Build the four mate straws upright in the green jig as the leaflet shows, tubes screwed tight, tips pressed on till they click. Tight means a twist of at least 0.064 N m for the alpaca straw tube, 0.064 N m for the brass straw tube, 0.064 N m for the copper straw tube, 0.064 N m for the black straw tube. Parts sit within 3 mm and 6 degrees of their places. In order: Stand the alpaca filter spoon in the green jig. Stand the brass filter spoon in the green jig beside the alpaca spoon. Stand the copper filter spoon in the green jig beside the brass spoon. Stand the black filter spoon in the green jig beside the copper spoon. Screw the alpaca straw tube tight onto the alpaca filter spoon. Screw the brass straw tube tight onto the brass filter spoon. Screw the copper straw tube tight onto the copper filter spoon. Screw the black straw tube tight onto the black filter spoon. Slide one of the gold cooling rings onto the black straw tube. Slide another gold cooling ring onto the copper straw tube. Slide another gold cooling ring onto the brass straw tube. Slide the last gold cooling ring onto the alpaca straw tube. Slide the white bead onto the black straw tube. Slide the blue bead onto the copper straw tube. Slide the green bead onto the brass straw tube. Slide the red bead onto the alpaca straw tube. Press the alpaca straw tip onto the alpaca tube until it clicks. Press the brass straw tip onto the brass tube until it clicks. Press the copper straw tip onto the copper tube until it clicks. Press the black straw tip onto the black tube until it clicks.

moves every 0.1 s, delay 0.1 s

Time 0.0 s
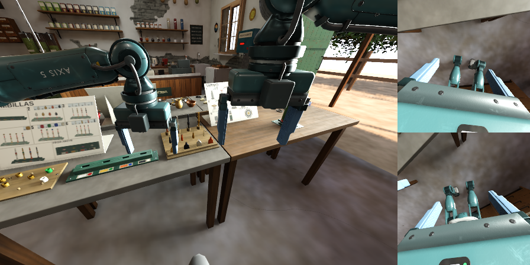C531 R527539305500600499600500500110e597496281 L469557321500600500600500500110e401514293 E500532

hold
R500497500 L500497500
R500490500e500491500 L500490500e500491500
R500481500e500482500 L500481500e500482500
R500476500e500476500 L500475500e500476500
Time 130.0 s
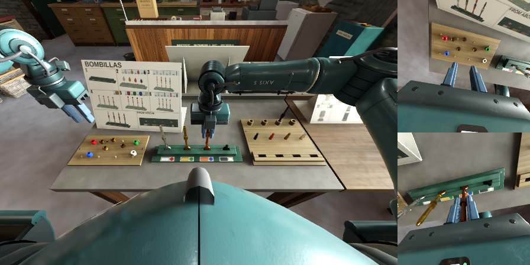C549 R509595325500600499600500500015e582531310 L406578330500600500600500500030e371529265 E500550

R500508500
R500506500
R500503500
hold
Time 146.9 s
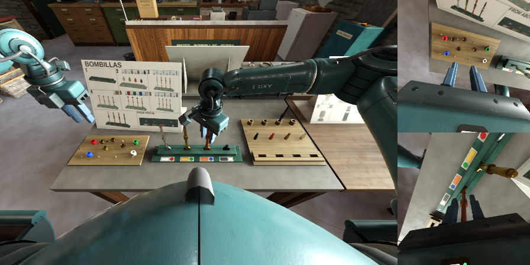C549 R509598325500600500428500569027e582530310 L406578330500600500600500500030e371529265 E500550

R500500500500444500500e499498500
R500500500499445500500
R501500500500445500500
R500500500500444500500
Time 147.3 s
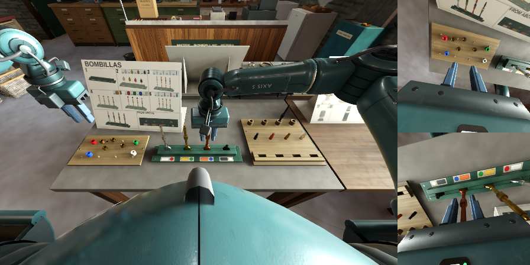C549 R509598325500600499401500487027e581530311 L406577330500600500600500500030e371529265 E500550

R500500500500444500500
R500500500500444500500
R500500500500445500500
R500500500500445500500
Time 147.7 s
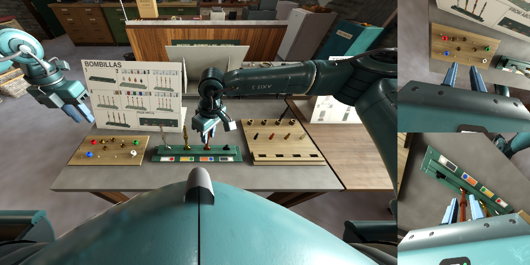C549 R509598325500600499433500426027e582531311 L406577330500600500600500500030e371529265 E500550

R500500500500444500500
R500500500500444500500e499497500
R500500500500444499500
R500500500500444499500
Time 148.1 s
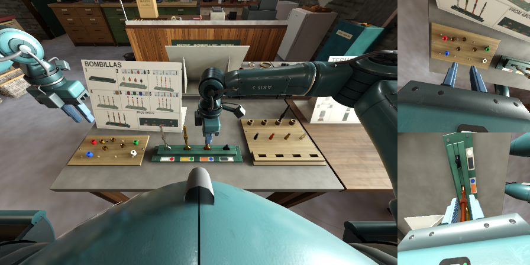C549 R509598325500600499505499400027e582532310 L406577330500600500600500500030e371529265 E500550

R500500500500444500500
R500500500500444500500
R500500500500444500500
R500500500499445500500
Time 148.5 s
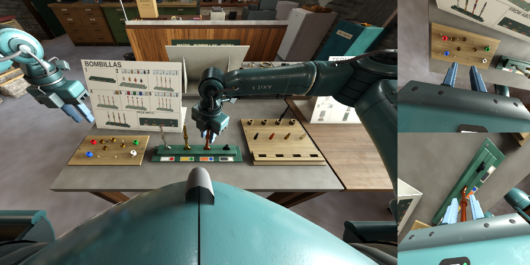C549 R509598325500600500582500442027e582532310 L406577330500600500600500500030e371529265 E500550

R500500500499444500500
R500500500500444499500
R500500500501445499500e500497500
R500500500500444500500
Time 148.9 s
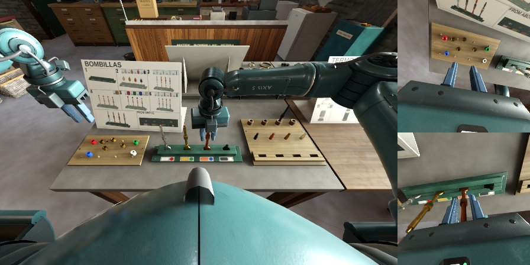C549 R509598325500600499598500518027e582533311 L406577330500600500600500500030e371529265 E500550

R500500500500445500500
R500500500500450500500
R500500500500461500482
R500500500500491500500
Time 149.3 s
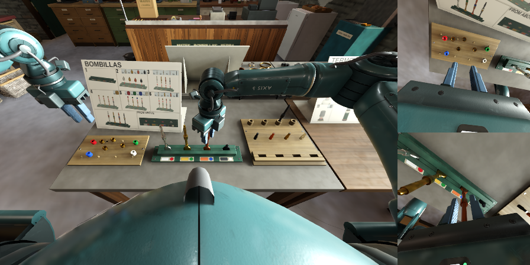C549 R509598325500600500565500576027e582533310 L406577330500600500600500500030e371529265 E500550

R500500500500523500500
R500500500500544500500
R500500500500552500500e500498500
R500500500500555500493
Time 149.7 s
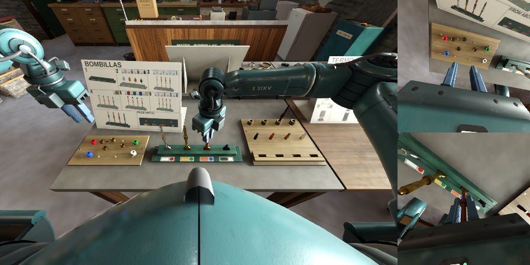C549 R509598325500600500572500570015e582533310 L406577330500600500600500500030e371529265 E500550

R500500500500556500500
R500500500500556500500
R500500500500556500500e500498500
R500500500500556500500
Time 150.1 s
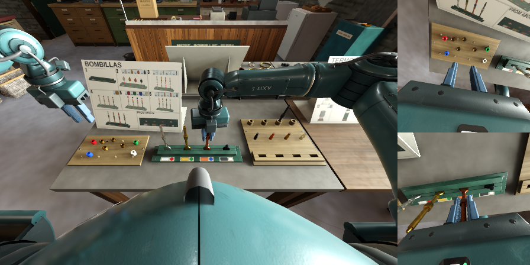C549 R509598325500600500600500508015e582533311 L406578330500600500600500500030e371529265 E500550

R500500499500556500500
R500500499500556500500
R500500499500556501500e499497500
R500500500499556501500
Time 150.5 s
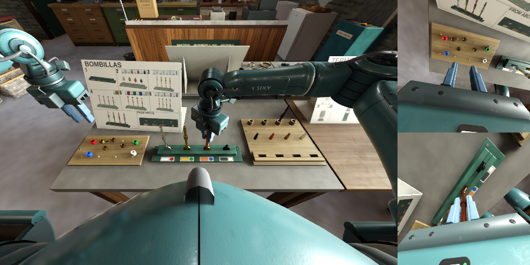C549 R509598325501600500568500427015e582532311 L406578330500600500600500500030e371529265 E500550

R500500500499556501500
R500500499500555500500
R500500499500555500500
R500500499500555500500
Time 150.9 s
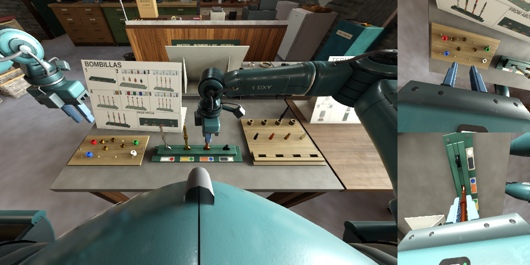C549 R509598325500600500495500400015e582532311 L406578330500600500600500500030e371529265 E500550

R500500500500556501500e499497500
R500500499500556500500
R500500500500556500500
R500500500499556500500
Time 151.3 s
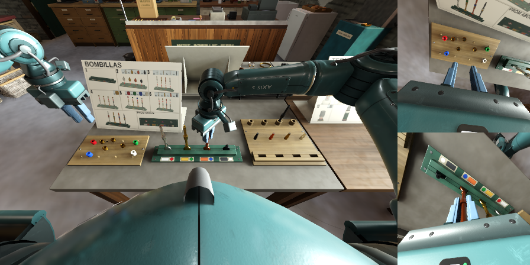C549 R509598325500600500425500433015e582531311 L406578330500600500600500500030e371529265 E500550

R500500500499556501500
R500500499500556501500
R500500499500556500500e499496500
R500500499500556500500
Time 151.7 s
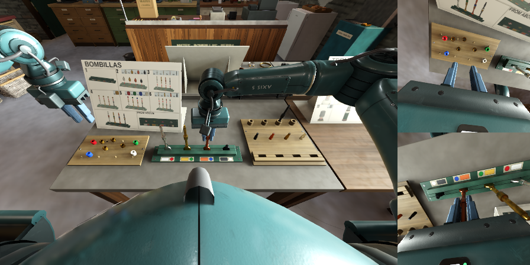C549 R509598325500600499400500497015e582531310 L406578330500600500600500500030e371529265 E500550

R500500500500555500500
R500500500500556500500
R500500500499555500500
R500500500499550500500
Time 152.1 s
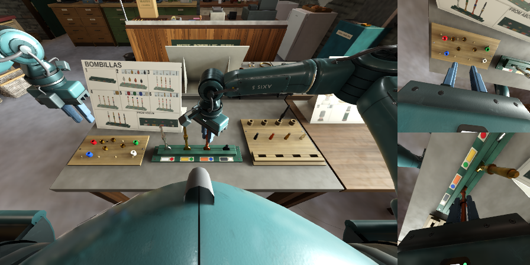C549 R509598325500600500435500576015e581530311 L406578330500600500600500500030e371529265 E500550

R500500499500542500500
R500500499500526500500
hold
hold
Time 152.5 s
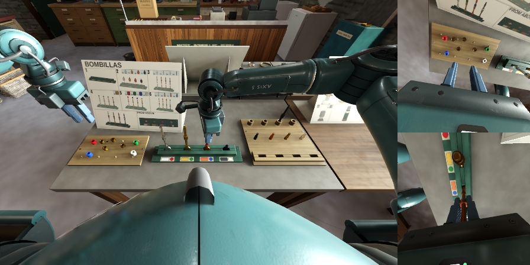C549 R509598325500600500488500599015e581530311 L406578330500600500600500500030e371529265 E500550

hold
R500500500499483500513e499497500
R500500500499466500500
R500500500500454500500
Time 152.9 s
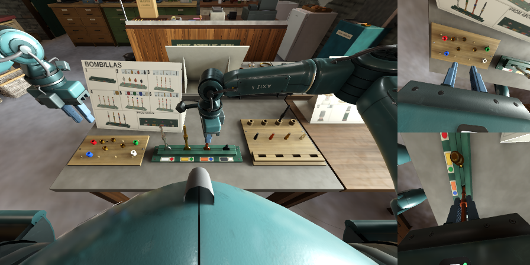C549 R509598325500600500488500599015e581530311 L406578330500600500600500500030e371529265 E500550

R500500500500448500500
R500500500500445500500
R500500500500444500500
R501500500500444500500
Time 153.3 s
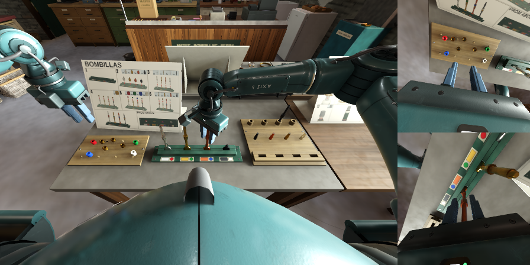C549 R509598325500600499422501562028e581530311 L406578330500600500600500500030e371529265 E500550

R500500500500444500500
R500500500500445500500
R500500500500445500500e499498500
R500500500500444500500
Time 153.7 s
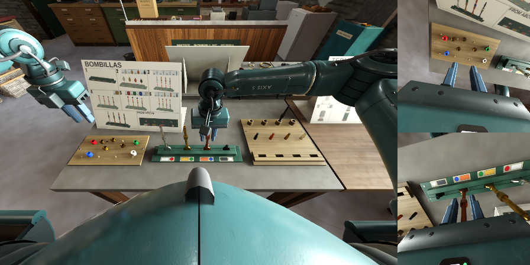C549 R509598325500600499401500488028e582531311 L406578330500600500600500500030e371529265 E500550

R500500500500444500500
R500500500500444499500
R500500500500444499500
R499500500500444500500
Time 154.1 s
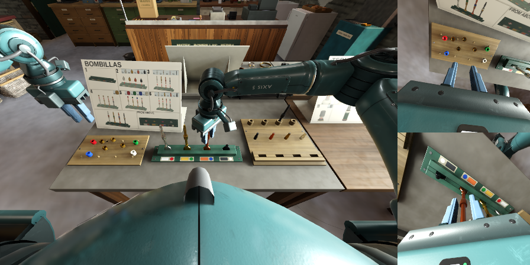C549 R509598325500600499432500427028e582531311 L406577330500600500600500500030e371529265 E500550

R500500500500445500500
R501500500500445500500
R500500500500444500500e499497500
R500500500500444500500
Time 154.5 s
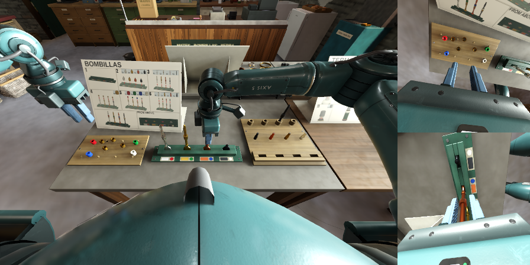C549 R509598325500600500514500401028e582532311 L406577330500600500600500500030e371529265 E500550

R500500500500444500500
R500500500499444499500
R500500500500444499500
R499500500500444500500
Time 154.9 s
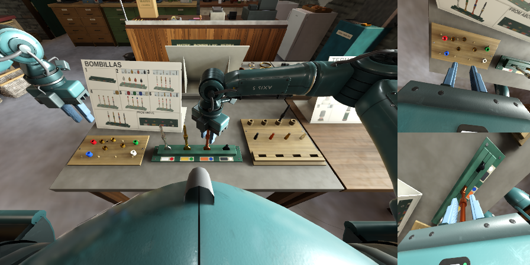C549 R509598325500600500575500434028e582532311 L406577330500600500600500500030e371529265 E500550

R500500500500445500500
R500500500500444500500
R500500500500444499500
R500500500500444499500e500497500
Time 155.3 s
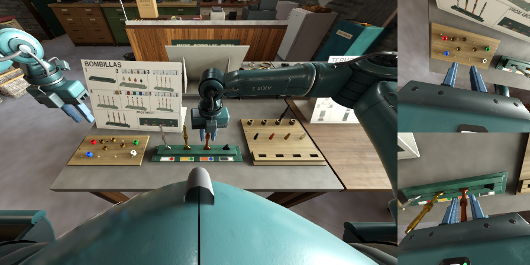C549 R509598325500600500598500517028e582533310 L406577330500600500600500500030e371529265 E500550

R500500500500445499500
R500500500500450500500
R500500500499461500482
R500500500500492500500
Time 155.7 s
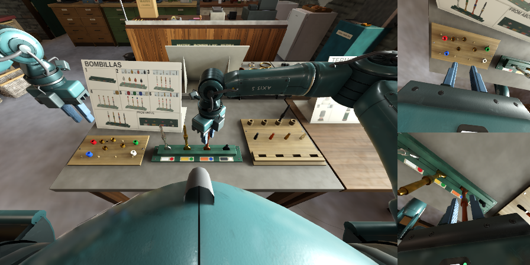C549 R509598325500600500565500576028e582532311 L406577330500600500600500500030e371529265 E500550

R500500500500523500500
R500500500500544500500
R500500500500553500500
R500500500500557500493
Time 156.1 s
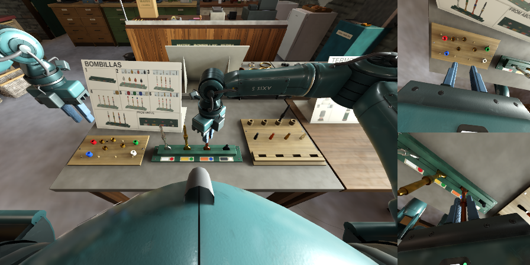C549 R509598325500600500572500569015e582533311 L406577330500600500600500500030e371529265 E500550

R500500500500557500500e500497500
R501500500500557500500
R501500500500557500500
R500500500500557500500
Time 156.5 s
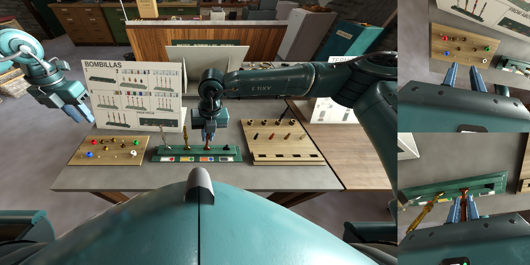C549 R509598325500600500600500506015e582532311 L406578330500600500600500500030e371529265 E500550

R500500500500557500500
R500500500500557500500e499496500
R501500500500557500500
R500500499500557500500
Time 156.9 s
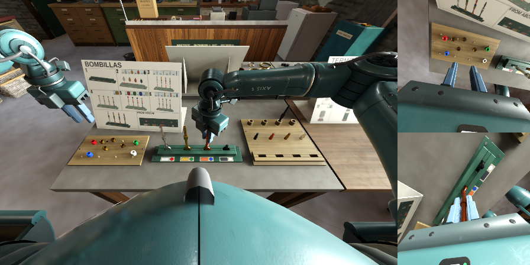C549 R509598325500600500565500424015e582532311 L406578330500600500600500500030e371529265 E500550

R500500499500557500500
R500500499500557500500
R500500499500556500500
R500500499500551500500
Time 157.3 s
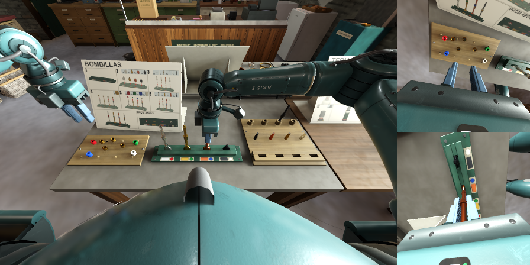C549 R509598325500600500490500401015e582532311 L406577330500600500600500500030e371529265 E500550

R500500500499543500500
R500500500499526500500
R500500499499510500500
hold
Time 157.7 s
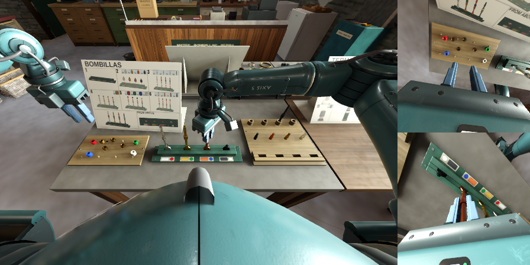C549 R509598325500600500438500422015e582532311 L406577330500600500600500500030e371529265 E500550

hold
R500500499500510500500
R500500500500521500500e499496500
R500500500499529500500
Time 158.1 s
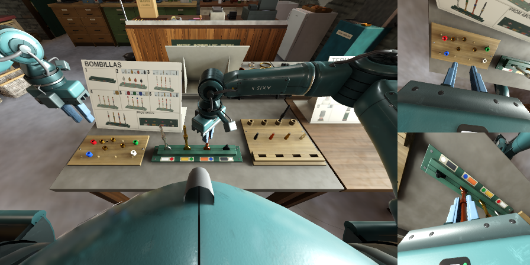C549 R509598325500600500431500427015e582532311 L406577330500600500600500500030e371529265 E500550

R500500500499533500500
R500500499500534500500
R500500499500533500500
R500500500500489500500
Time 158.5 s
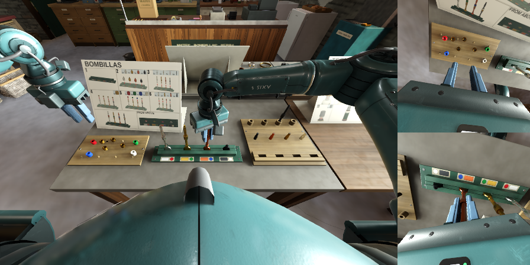C549 R509598325501600500407500464015e581531311 L406578330500600500600500500030e371529265 E500550

hold
hold
hold
hold
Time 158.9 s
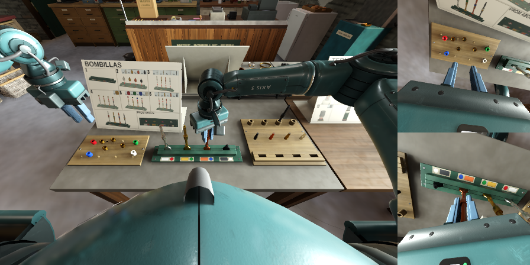C549 R509598325501600500411500455015e581531311 L406578330500600500600500500030e371529265 E500550

R500500501500508500500
R500500501500516500500
R500500500500521500500
R500500500501520500500
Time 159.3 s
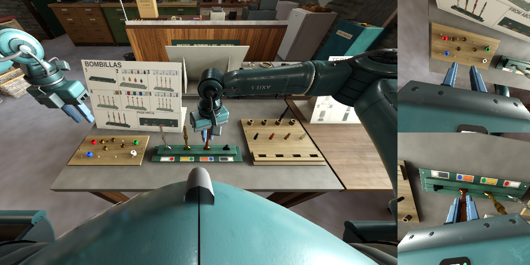C549 R509598325500600499405500469015e581531311 L406578330500600500600500500030e371529265 E500550

R500500500501512500500
R500500500500505500500
hold
hold
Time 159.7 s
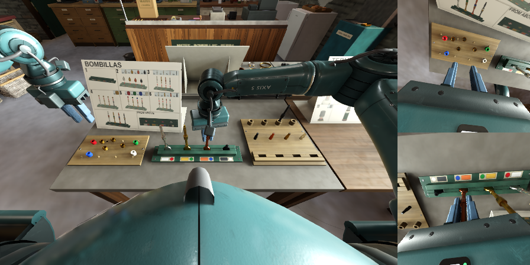C549 R509598325500600500401500483014e581531311 L406578330500600500600500500030e371529265 E500550

R500500500500495500500
R500500500500489500500
R500500500500486500500
R501500500500487500500
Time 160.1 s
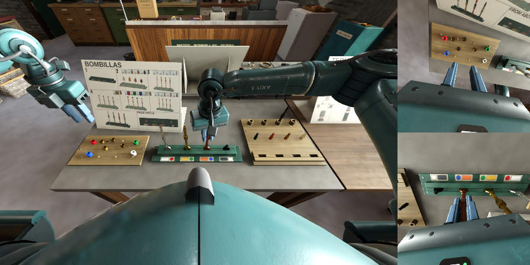C549 R509598325500600500403500474014e581532311 L406578330500600500600500500030e371529265 E500550

R501500500500492500500
hold
hold
R500500500500500500514
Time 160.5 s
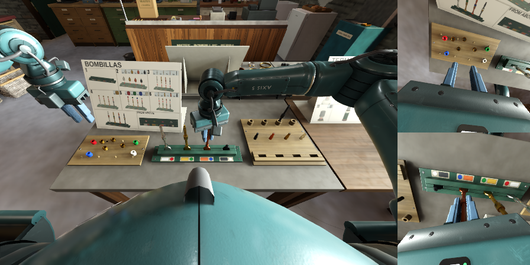C549 R509598325500600500406500465014e582532311 L406578330500600500600500500030e371529265 E500550

hold
hold
hold
hold
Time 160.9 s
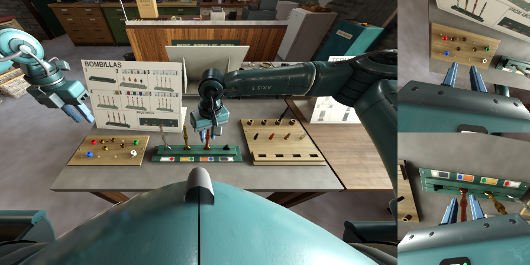C549 R509598325500600500406500465028e582532311 L406578330500600500600500500030e371529265 E500550

hold
R500485500
R500470499
R500455499e500475497
R500449499500499500500e499472496
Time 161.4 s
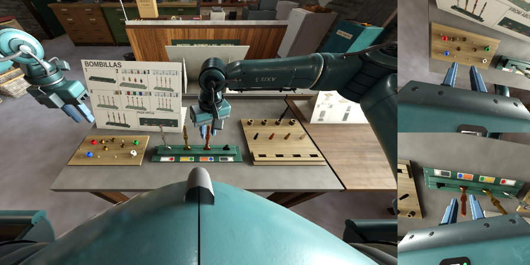C549 R509591325500600500406500465028e582529310 L406578330500600500600500500030e371529265 E500550

R503450502500494500500e501475495
R510460504500487499500
R525472511500478499500
R540483518499471500500
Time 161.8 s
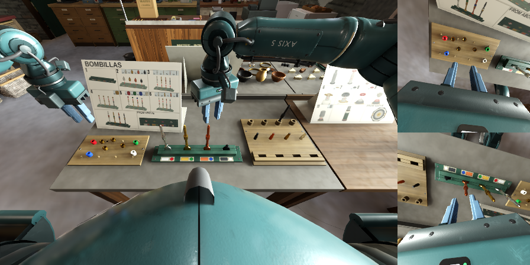C549 R512572327501600500412501453028e584519308 L406578330500600500600500500030e371529265 E500550

R550494523499467500500
R553501524500465500500
R552506524500464500500
R553509524500463499500
